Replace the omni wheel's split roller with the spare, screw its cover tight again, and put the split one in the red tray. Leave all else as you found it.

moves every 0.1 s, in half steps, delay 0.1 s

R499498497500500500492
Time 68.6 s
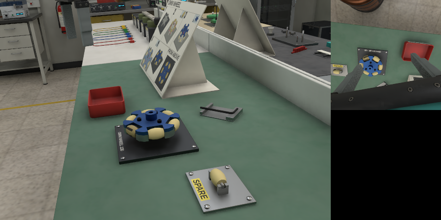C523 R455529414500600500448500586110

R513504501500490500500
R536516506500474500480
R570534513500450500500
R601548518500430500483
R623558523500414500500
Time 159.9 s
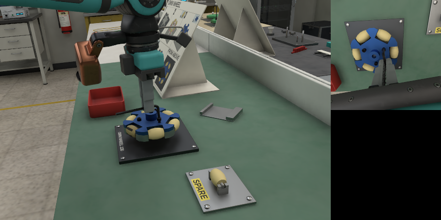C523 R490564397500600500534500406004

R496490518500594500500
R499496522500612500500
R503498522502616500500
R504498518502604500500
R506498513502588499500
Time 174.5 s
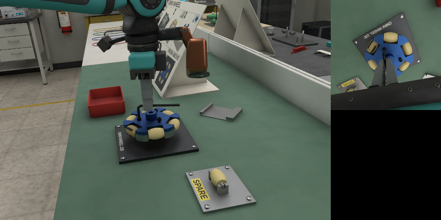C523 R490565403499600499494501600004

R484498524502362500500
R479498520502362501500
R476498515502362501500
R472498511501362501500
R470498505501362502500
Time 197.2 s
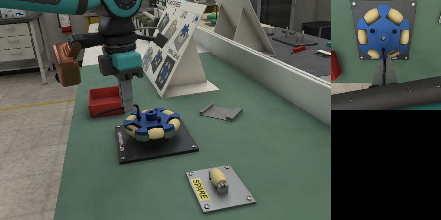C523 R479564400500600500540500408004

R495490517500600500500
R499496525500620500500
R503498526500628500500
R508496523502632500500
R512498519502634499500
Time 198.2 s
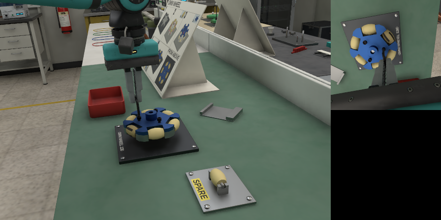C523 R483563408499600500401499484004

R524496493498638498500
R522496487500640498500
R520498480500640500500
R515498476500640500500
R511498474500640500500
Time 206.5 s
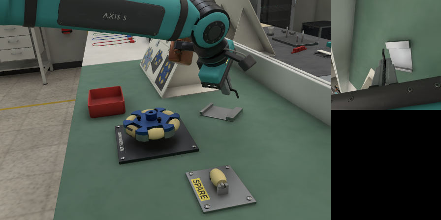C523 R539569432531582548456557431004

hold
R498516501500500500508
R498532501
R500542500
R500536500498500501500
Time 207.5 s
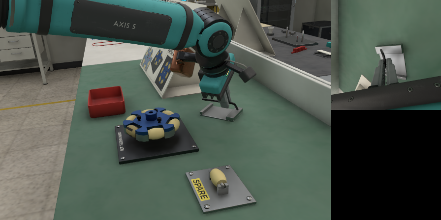C523 R539578432527587541453549427005

R493512490471500518500
R493512493471500518508
R493512493471500518500
R494512494471500518500
R496512493471500518500
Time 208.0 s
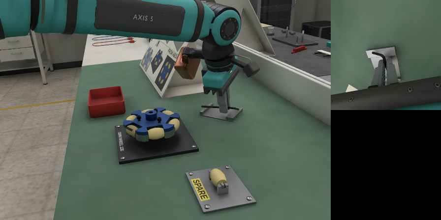C523 R537582430513597519447523418006

R496512493471500518500
R497512495473500517500
R496508498480500513500
hold
hold
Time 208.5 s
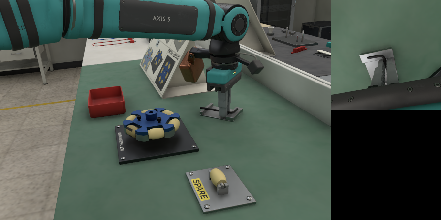C523 R537584429500600501446501416006

hold
hold
R499498498500500500510
hold
hold
hold
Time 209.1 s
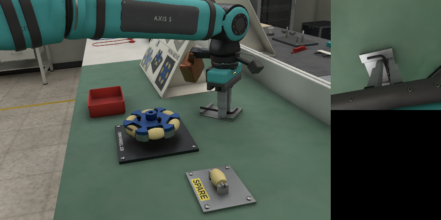C523 R537584429500600500446500416016

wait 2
R499474498502502499500
R499450498502504499504
R491416494500508500500
R478396488500510500507
R450392473500514500500
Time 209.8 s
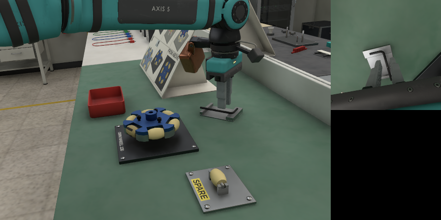C523 R536576428500600500443500418027

R423402456500516500507
R396434442500518500500
R381462435500516500500
R375484432500516500500
R376494430500516500500
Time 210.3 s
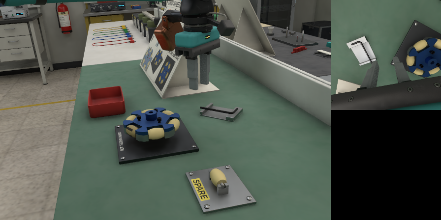C523 R520560420500600500435500424034

R385498434500516500500
R396498442500514500500
R415498454500512503500
R436496466500508503500
R464498480
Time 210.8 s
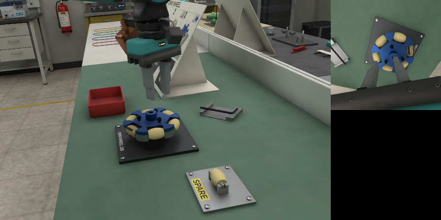C523 R494560405500600500426501433034

R482498490500502500500
hold
R499498499
hold
R499500499
R499518499
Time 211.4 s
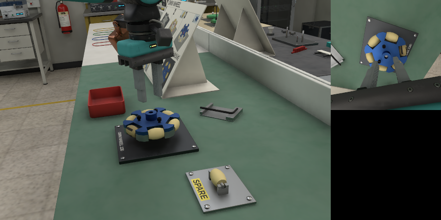C523 R491560404500600500425500434034

R499536499
R499548499
R499546499
R499536499
R499524499
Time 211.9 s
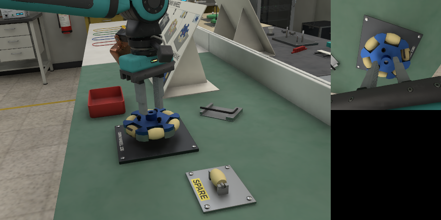C523 R491568404500600500425500434034

R499512499
hold
hold
hold
R499498499500500500466
hold
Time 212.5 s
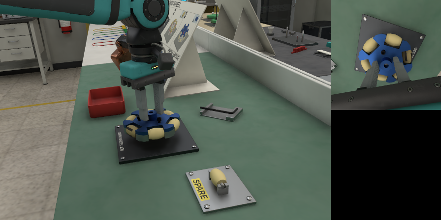C523 R491571404500600500425500434034

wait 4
R499494499
R499488499
R499478499
R499468499
R505456497
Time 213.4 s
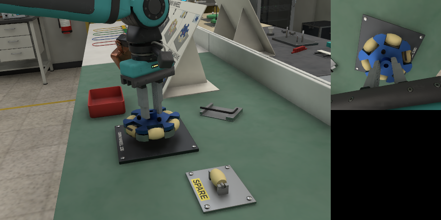C523 R491569404500600500425500434026

R519450493
R554454481
R589466469
R618480458
R632490454
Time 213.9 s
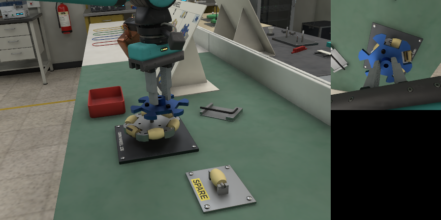C523 R499561401500600500425500433026

R637494450
R640496450
R640500450
R639506452
R630526455
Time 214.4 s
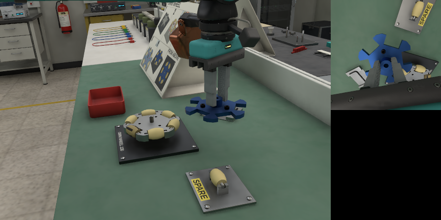C523 R529560391499600501425500433026

R618546460
R585568471
R551576481
R521568492
R504554498
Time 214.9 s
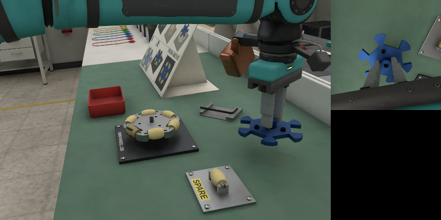C523 R552571383499600500425500434026

R497540500
R496528502
R496520502
R499512501
R499504501
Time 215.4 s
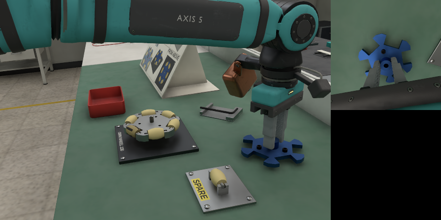C523 R553581383500600500425500434026

hold
hold
R497496500
hold
R497498500500500500510
R497498500500500500508
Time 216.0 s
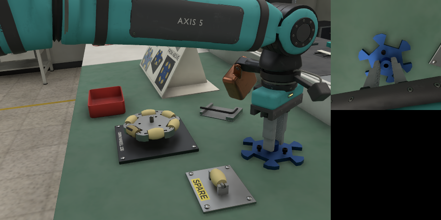C523 R553582383500600500425500434026

hold
hold
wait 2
R497472500500504500500
R494446500500512500500
R473418503500532500500
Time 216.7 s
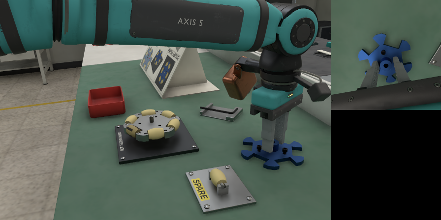C523 R553581383500600500425500434034

R447408507500554500503
R409420517500570500500
R380442522500578500500
R360470524500582500500
R352486526500584500503
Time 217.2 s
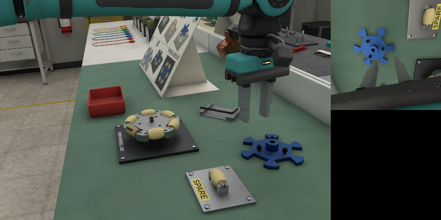C523 R540565385500600500405500468037

R352496525500584500500
R350498525500584500500
R351498524500584500500
R352496525500582500500
R364496523501576502500
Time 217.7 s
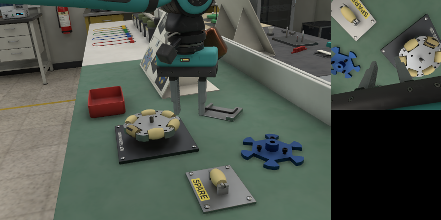C523 R508564391501600500405501531040

R380498521501568502500
R403498515501554502500
R426498512500540500500
R454498506500524500500
hold
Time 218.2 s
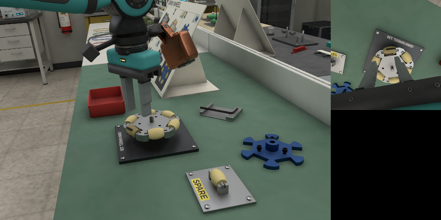C523 R484564395500600500430500571040

hold
hold
hold
R499516499
R499534499
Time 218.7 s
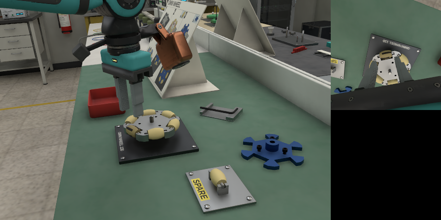C523 R481564396500600500434500575040

R499544499
R499540499
R499530499
R499522499
R499512499
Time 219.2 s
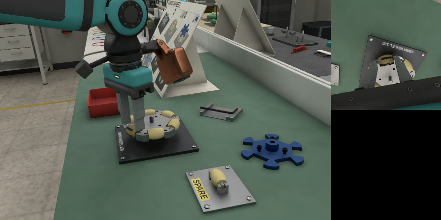C523 R481573396500600500433500575040

hold
hold
hold
R499498499500500500493
hold
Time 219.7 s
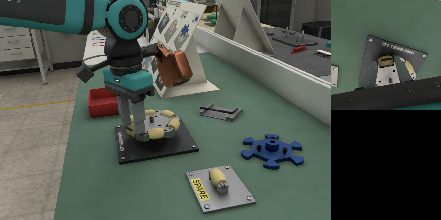C523 R481574395500600500433500575040

R499498499500500500493
hold
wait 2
R499492499
R497482500
R497462503
